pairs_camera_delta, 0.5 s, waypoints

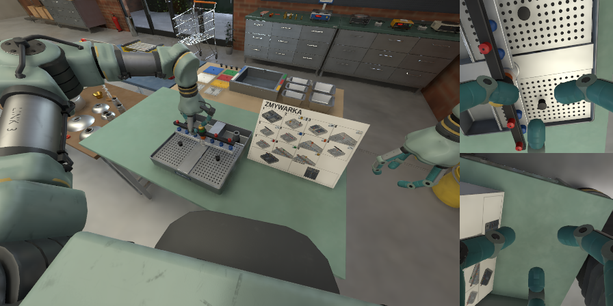R 451 54 426, 0 63 78, -66 58 -47, 48, tips 0 -32 147, 28 16 147, -28 16 147. L -131 -102 612, 0 62 78, -9 78 -62, 37, tips 0 27 133, 22 -13 132, -23 -13 132. Base. Camera 652, 0 -63 -78

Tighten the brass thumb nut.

R: position x=+0 y=+0 z=+1 grip=+1 thumb thumb_x=+0 thumb_y=+0 thumb_z=+0 index index_x=+0 index_y=+0 index_z=+0 middle middle_x=-1 middle_y=-1 middle_z=+0 | L: position x=+0 y=+20 z=-45 rotation rx=-0.4 ry=-0.1 rz=+0.0 thumb thumb_x=+0 thumb_y=+0 thumb_z=+0 index index_x=+0 index_y=+0 index_z=+0 middle middle_x=-1 middle_y=+0 middle_z=+0 | base forward=+0 left=+0 turn_left=+0.0
